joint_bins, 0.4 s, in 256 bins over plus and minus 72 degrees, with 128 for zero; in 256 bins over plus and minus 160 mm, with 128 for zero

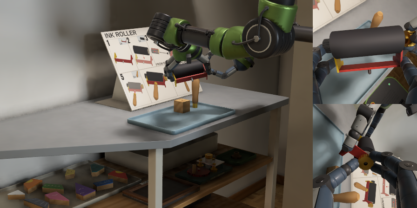R joints -4 -10 102 37 -75 -44, 510 -25 177, 60 78 -20, 33 -1 94, 16, tips 0 -18 145, 12 16 146, -12 16 146. L joints 0 6 89 61 -103 40, 537 54 156, 38 -54 -75, -73 -67 12, 111, tips 0 69 146, 12 -68 147, -12 -52 147. Torso joints 748. Base. Camera -484 1368 473, 64 -73 -25, -75 -66 1

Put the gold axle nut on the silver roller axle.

136 136 109 174 105 171 4 128 128 128 128 128 128 128 128 128 128 128 128 128 128 128 195 128 128 128 128 128 128 128 128 128 128 128 128 128
